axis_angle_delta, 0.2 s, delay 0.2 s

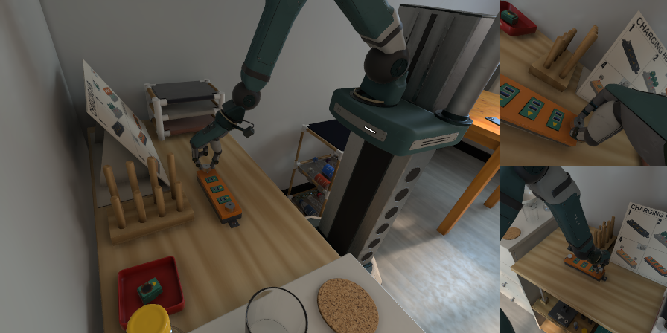R 564 -71 837, 0 0 -100, 99 -17 0, 10, tips 16 27 124, 16 60 126, 6 45 63. Camera 727 548 1298, -36 -73 -58, -92 39 8

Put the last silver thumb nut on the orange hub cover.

position: 0.0 0.0 -0.8; rotation: -0.30 -0.95 0.00 0.5; gripper: 0.0; thumb: 0.1 1.4 -0.4; index: 0.2 -1.3 -0.4; middle: 0.0 0.0 0.0
